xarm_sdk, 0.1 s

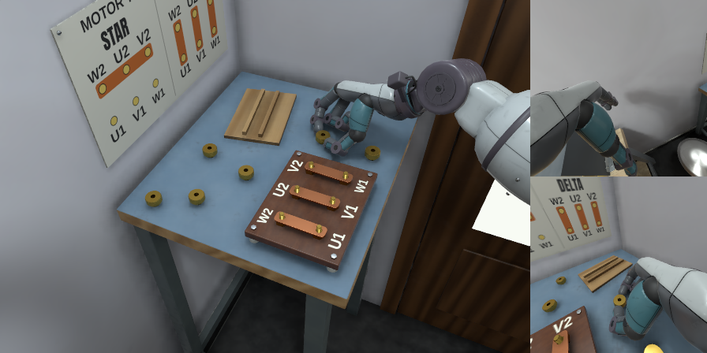R 722 -516 3, 47 44 -77, 70 -72 1, 14, tips 24 33 134, 26 79 136, 9 55 78. L 825 151 330, 0 0 -100, -100 0 0, 119, tips 21 13 152, 30 -130 154, 6 -130 154. Base. Camera 518 105 570, 33 -62 -71, -90 -43 -4
right.set_servo_cartesian([722.2, -515.6, 3.3, 179.4, -40.1, 44.6])
right.set_gripper_position(98)
right.move_thumb(23.9, 33.0, 134.0)
right.move_index(26.5, 78.7, 135.6)
right.move_middle(9.0, 55.5, 78.5)
left.set_servo_cartesian([825.0, 151.2, 329.5, 180.0, 0.0, -90.0])
left.set_gripper_position(850)
left.move_thumb(21.3, 13.5, 151.9)
left.move_index(30.0, -129.6, 153.6)
left.move_middle(5.8, -130.1, 154.5)
base.move(0.0, 0.0, 0.0)

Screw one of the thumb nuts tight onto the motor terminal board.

right.set_servo_cartesian([722.1, -515.6, 3.4, 179.4, -40.1, 44.5])
right.set_gripper_position(177)
right.move_thumb(23.9, 24.8, 134.0)
right.move_index(25.0, 88.8, 135.1)
right.move_middle(9.0, 55.0, 84.0)
base.move(0.0, -0.2, 0.0)
